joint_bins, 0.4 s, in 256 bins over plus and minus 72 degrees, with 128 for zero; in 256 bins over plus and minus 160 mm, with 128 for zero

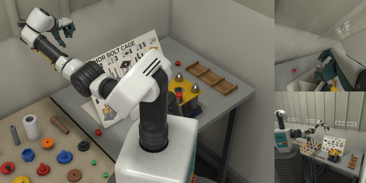R joints 73 28 32 -38 -90 53, 531 -637 342, -19 -18 -97, 5 -98 18, 42, tips 15 19 124, 24 75 125, 6 75 125, -10 41 66, -21 39 60. Torso joints 385. Base. Camera -143 579 1237, 22 -72 -66, -96 -27 -2

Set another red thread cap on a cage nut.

128 129 131 129 126 127 111 128 128 128 128 128 128 128 128 128 128 128 128 128 128 128 103 128 128 128
